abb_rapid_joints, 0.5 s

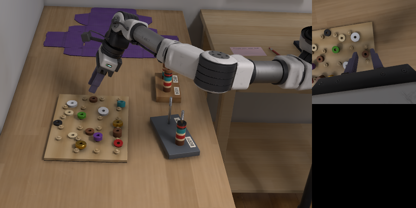R joints -41 101 92 90 102 77 -66, 886 -17 66, 41 10 -91, 25 -97 0, 35. Torso joints 580. Base. Camera 570 1344 866, 7 -85 -52, -99 -12 6
MoveAbsJ [-41.0,100.6,92.1,89.7,101.9,77.1,-66.1], vmax, fine, tool0;
g_MoveTo 34.9;
Set_torso [579.9];
Set_base [0.0,0.0,0.0];

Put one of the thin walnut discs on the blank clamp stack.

MoveAbsJ [-40.9,99.9,92.8,89.7,102.5,76.5,-66.3], vmax, fine, tool0;
Set_base [0.1,0.0,0.0];
